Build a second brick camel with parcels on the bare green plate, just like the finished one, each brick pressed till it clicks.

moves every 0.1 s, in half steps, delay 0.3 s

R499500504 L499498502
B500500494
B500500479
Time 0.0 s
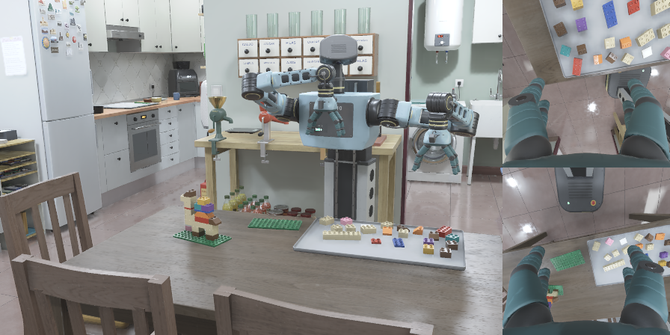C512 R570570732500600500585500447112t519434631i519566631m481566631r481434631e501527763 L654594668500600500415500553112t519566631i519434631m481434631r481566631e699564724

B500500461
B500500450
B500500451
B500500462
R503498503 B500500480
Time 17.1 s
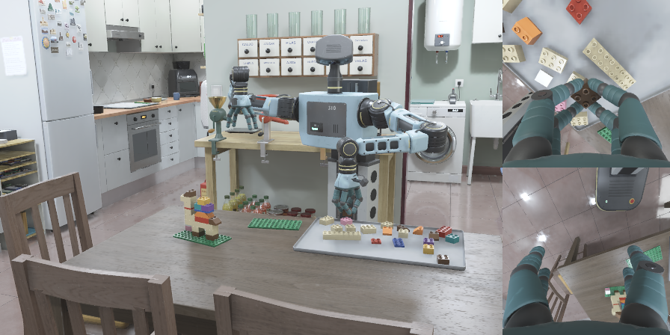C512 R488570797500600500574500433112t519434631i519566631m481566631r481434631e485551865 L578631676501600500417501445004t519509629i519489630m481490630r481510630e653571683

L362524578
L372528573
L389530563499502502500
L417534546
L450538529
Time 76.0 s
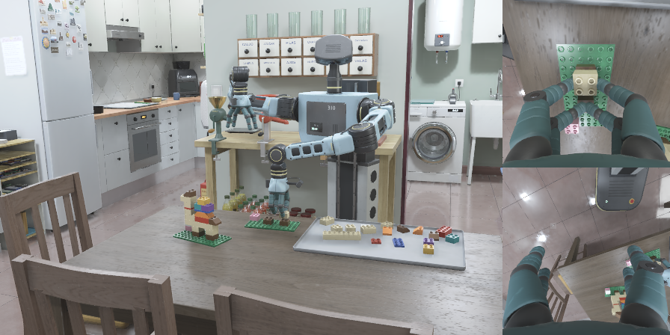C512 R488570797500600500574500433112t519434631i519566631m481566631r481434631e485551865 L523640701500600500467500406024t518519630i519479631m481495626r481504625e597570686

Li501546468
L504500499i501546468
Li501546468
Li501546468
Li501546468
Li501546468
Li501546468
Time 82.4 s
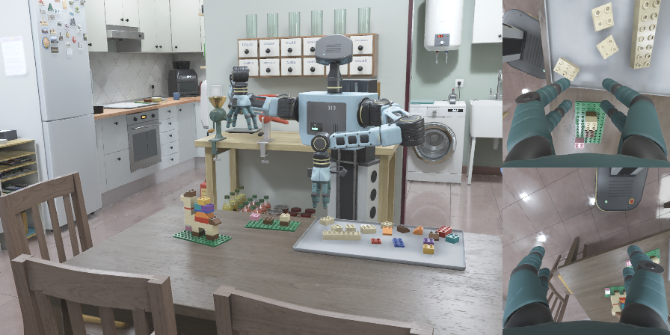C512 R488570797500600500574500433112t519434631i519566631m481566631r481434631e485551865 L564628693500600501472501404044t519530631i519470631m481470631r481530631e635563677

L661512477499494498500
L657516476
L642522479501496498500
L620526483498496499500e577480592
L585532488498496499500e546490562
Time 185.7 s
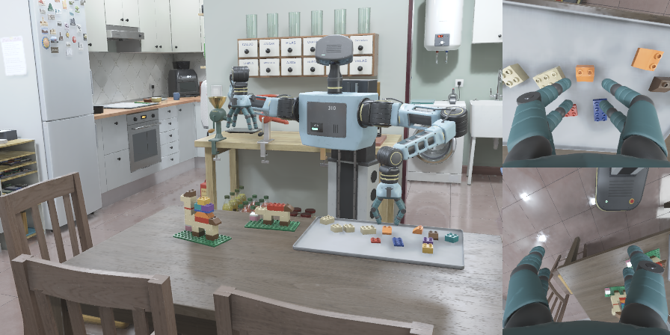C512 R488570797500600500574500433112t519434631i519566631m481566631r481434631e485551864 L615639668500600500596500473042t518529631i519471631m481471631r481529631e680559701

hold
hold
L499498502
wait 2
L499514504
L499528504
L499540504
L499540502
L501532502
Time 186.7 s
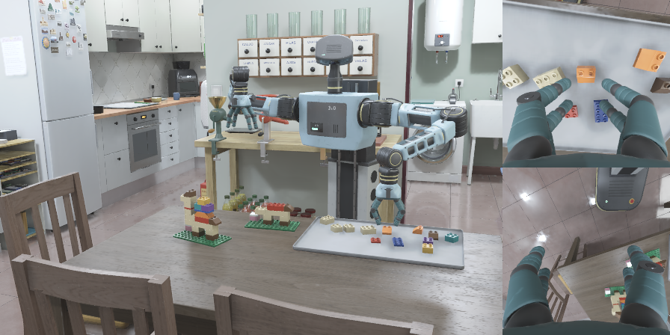C512 R488570797500600500574500433112t519434631i519566631m481566631r481434631e485551864 L615641669500600500596500473042t518529631i519471631m481471631r481529631e680559700

L501522502
L501512502
hold
hold
hold
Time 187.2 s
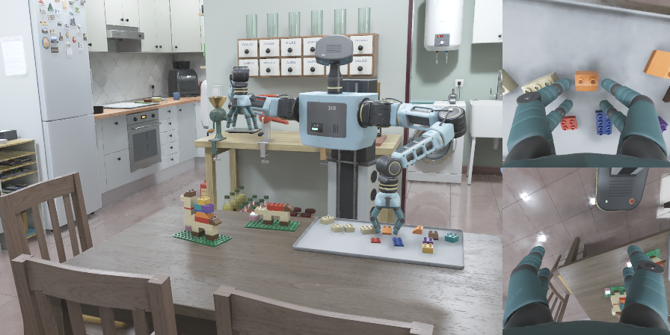C512 R488570797500600500574500433112t519434631i519566631m481566631r481434631e485551865 L615647669500600500596500473042t518529631i519471631m481471631r481529631e677559697

Lt500494500i500506500m500506500r500494500
Lt500488500i500512500m500512500r500488500
Lt500488500i500512500m500513500r500488500
Lt500488500i500512500m500513500r500488500
Lt500495498i500509497m500507497r500493498
Lt500483492i500527487m500522488r500479489
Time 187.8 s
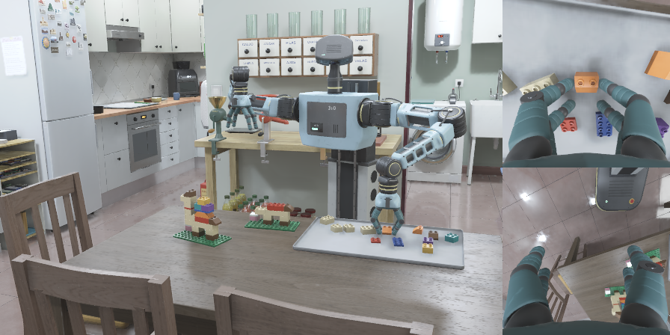C512 R488570797500600500574500433112t519434631i519566631m481566631r481434631e485551864 L615648669500600500596500473028t518521632i519477632m481480631r481520631e677559697

Lt500473485i500542474m500533477r500467478
Lt500470483i500545470m500532476r500468476
Lt500469484i500546470m500527480r500472480
L499486502m500526481
L499472502500502500500r500473481
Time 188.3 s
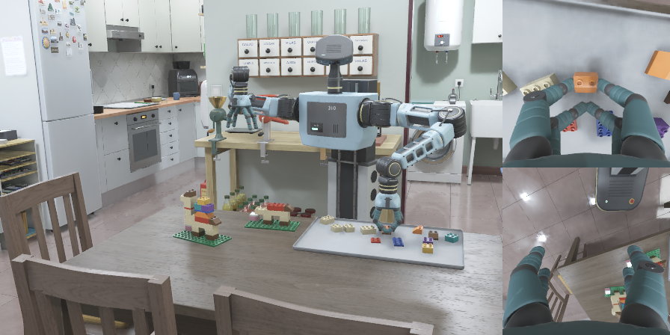C512 R488570797500600500574500433112t519434631i519566631m481566631r481434631e485551864 L615648669500600500596500473025t518519630i519479631m481496625r481506626e677559697

L488450505500510500500
L472434510500520500500
L437420523500538500500
L402416534500552500500
L372424544500562500500
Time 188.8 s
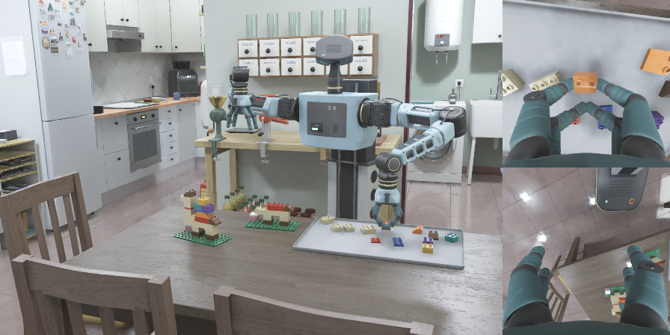C512 R488570797500600500574500433112t519434631i519566631m481566631r481434631e485551864 L614642669500600500595500470024t518519630i519479631m481496625r481505626e678559698

Re499500502 L358436550500564500500e394466421
L352448554500564500500
L351456554500562500500
L348464555502562501500
L346470555501562502500
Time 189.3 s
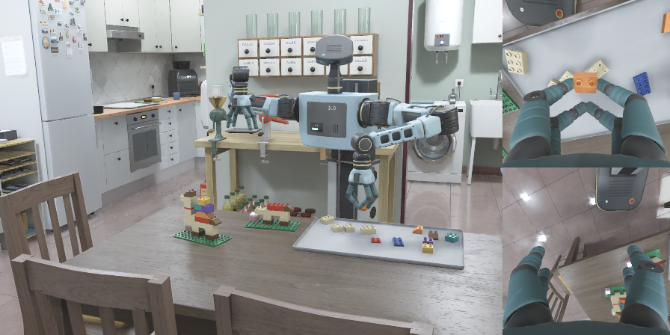C512 R488570797500600500574500433112t519434631i519566631m481566631r481434631e485551864 L587625678501600499573499432024t518519630i519479631m481496625r481505626e661554685

L344476556501562502500e336478476
L344480556501562502500e335484493
L344486556501562502500e339488509
L344490556501564502500
L342496555499566504500
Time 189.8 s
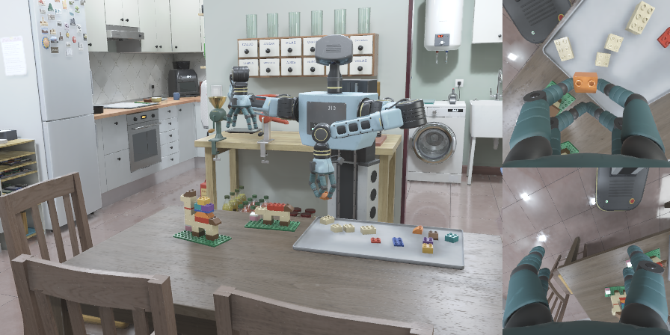C512 R488570797500600500574500433112t519434631i519566631m481566631r481434631e485551865 L554619690501600500535499406024t518519630i519479631m481496625r481505626e627548677

L348504555499568504500
L369510547499564504500
L400518535501554504500
L437526521501538504500
L466534511499524504500
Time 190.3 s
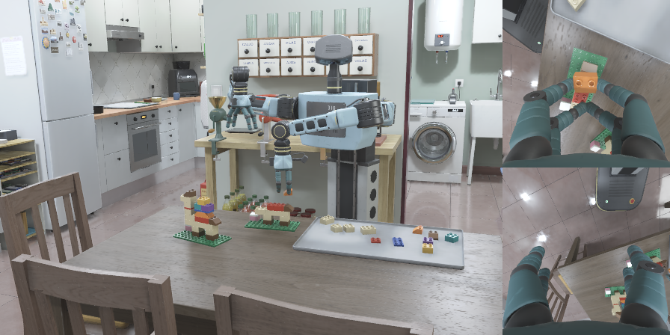C512 R488570797500600500574500433112t519434631i519566631m481566631r481434631e485551865 L522619702502600500487500401024t518519630i519479631m481496625r481505626e595549686

L487532502
L496524499499504502500
L500512500t500471486i500546469
hold
hold
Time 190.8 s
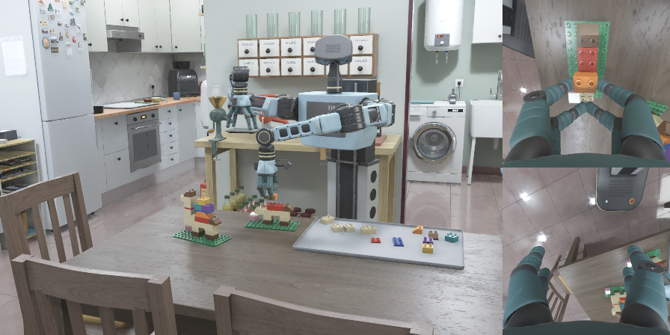C512 R488570797500600500574500433112t519434631i519566631m481566631r481434631e485551865 L513625705500600500468500405024t518519630i519479631m481496625r481505626e587554691

hold
hold
hold
L504500499
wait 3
L505502497502500499500
L506506495505500497500
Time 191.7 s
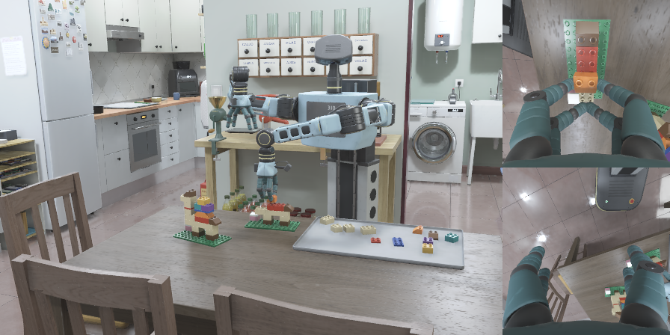C512 R488570797500600500574500433112t519434631i519566631m481566631r481434631e485551865 L513625705500600500469500405024t518519630i519479631m481496625r481505626e587554691

L506506495
L503506497
L502504499
L502504501
hold
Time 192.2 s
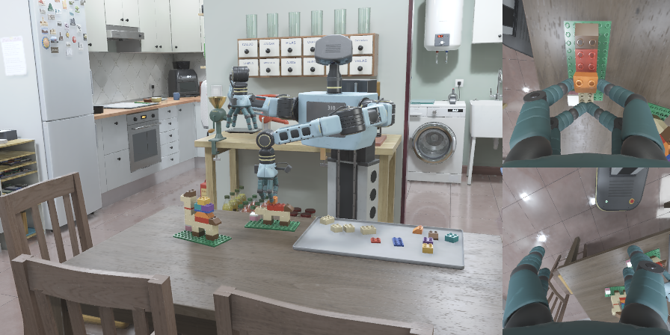C512 R488570797500600500574500433112t519434631i519566631m481566631r481434631e485551865 L513627704501600502469503405024t518519630i519479631m481496625r481505626e587555691

L500500500
hold
L502500499
L505500497
L508500500
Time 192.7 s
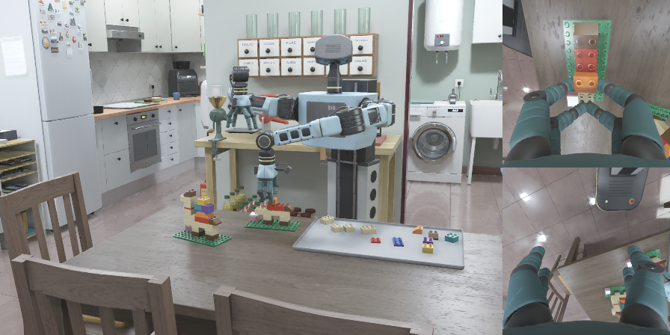C512 R488570797500600500574500433112t519434631i519566631m481566631r481434631e485551865 L513627704501600502469503405024t518519630i519479631m481496625r481505626e586556691

L506500502
L503500503
hold
L502502501
L502506501i500546468
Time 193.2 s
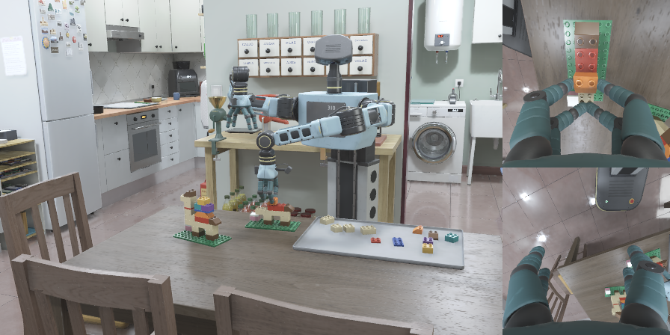C512 R488570797500600500574500433112t519434631i519566631m481566631r481434631e485551865 L513627704501600502469503405024t518519630i519479631m481496625r481505626e587556691

L502510501
L502514501
L502518501
L502516501
L502516501
hold
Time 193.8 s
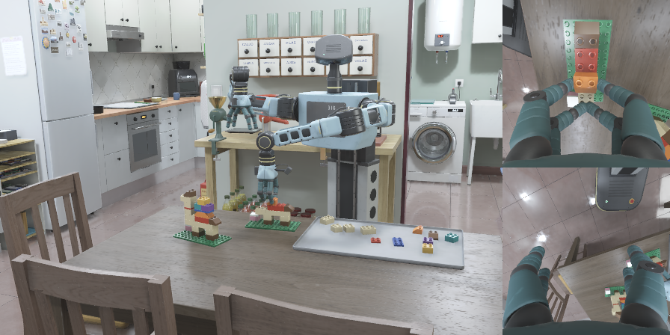C512 R488570797500600500574500433112t519434631i519566631m481566631r481434631e485551865 L513628704501600502469502405024t518519630i519479631m481496625r481505626e586556691

L502514499t500469484i500545471
L502506499
L502500499
L502498501
hold
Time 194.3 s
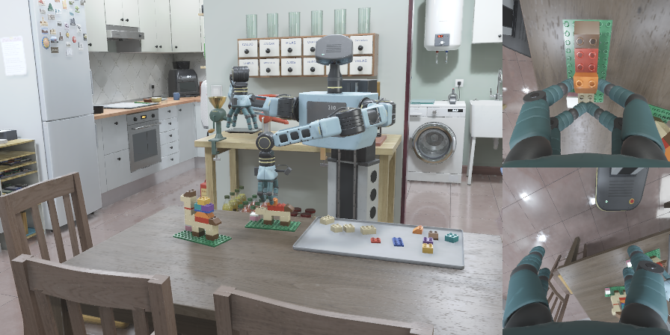C512 R488570798500600500574500433112t519434631i519566631m481566631r481434631e485551865 L513628704502600502468503405024t518519630i519479631m481496625r481505626e586556691

hold
hold
Lt500484494i500526489m500514492r500485492
Lt501500500i500499500m500501500r500501500
Lt500502500i500498500m500498500r500502500
Lt500504500i500496500m500496500r500504500
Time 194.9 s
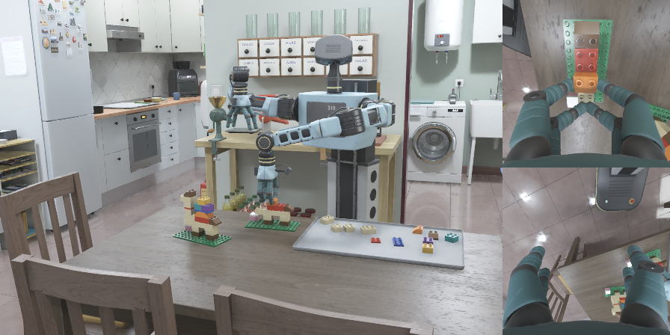C512 R488570797500600500574500433112t519434631i519566631m481566631r481434631e485551865 L513628704501600502469503405025t518520630i519478631m481495626r481506626e586556691

Lt500510500i500491500m500485502r500514502
Lt500512500i500491499m500482503r500517503
Lt500506500i500495499m500482504r500517503
Li500499500m500487504r500512503
Lt500498501m500492502r500508502
hold
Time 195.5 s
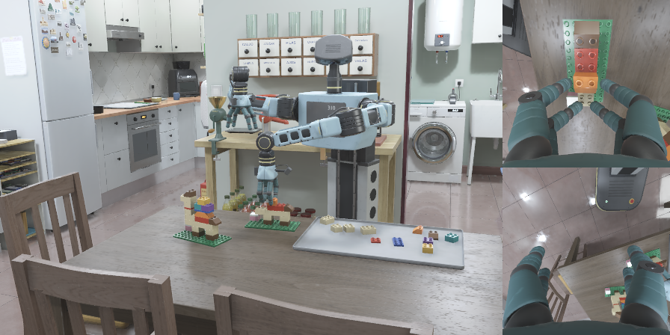C512 R488570797500600500574500433112t519434631i519566631m481566631r481434631e485551865 L513628704501600502469503405045t518531630i519469631m481481628r481519629e586556691

Li500501500
hold
Lm500499500
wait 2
L502488499t500505500i500496500m500495500r500505500
L504474499
L516458496500496500500
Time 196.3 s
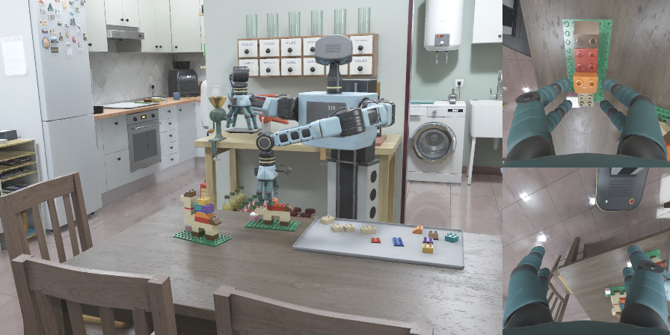C512 R488570797500600500574500433112t519434631i519566631m481566631r481434631e485551865 L513628704501600502469503405044t518530631i519470631m481470631r481529631e586556691

L534450491500492500500
L574458476500488500500
L611472464498484499500
L638490455498482499500
L648502452500480500500
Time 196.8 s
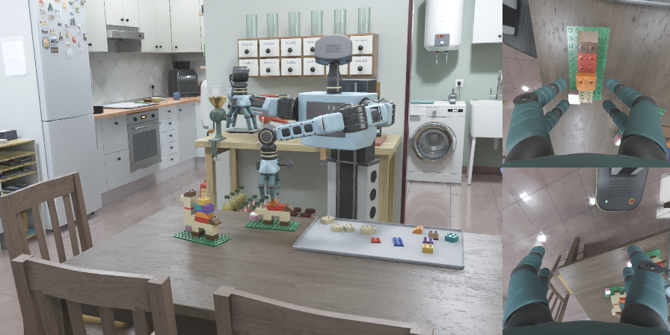C512 R488570797500600500574500433112t519434631i519566631m481566631r481434631e485551865 L518621703501600502472502404052t518534631i519466631m481466631r481534631e592552687

L649512454500482500500e639494466
L647518454501482498500e642496479
L649522454501482498500
L647526454501482498500
L647530454501482498500
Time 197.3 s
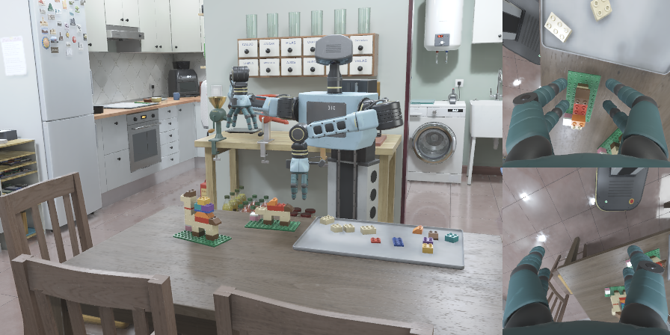C512 R488570797500600500574500433112t519434631i519566631m481566631r481434631e485551865 L548621692499600501485501401052t518534631i519466631m481466631r481534631e621549677

L647534456499482498500
L647538456499482498500
L642540457499482498500
L626540462499484498500
L605540469499484498500
